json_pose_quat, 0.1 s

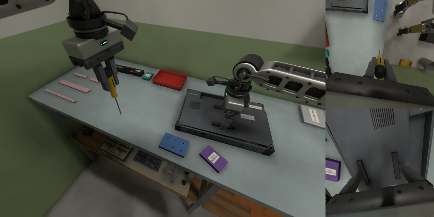R 457 -252 906, 3 -3 -100, 94 -35 4, 104. L 420 129 1094, 0 -2 -100, -87 50 0, 21. Base. Camera 120 -2 1308, 69 -2 -73, -3 -100 0
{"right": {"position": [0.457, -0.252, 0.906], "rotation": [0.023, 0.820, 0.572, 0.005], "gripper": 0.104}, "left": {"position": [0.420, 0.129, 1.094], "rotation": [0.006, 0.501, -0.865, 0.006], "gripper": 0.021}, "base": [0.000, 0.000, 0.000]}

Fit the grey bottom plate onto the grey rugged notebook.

{"right": {"position": [0.457, -0.252, 0.904], "gripper": 0.094}, "left": {"gripper": 0.000}}
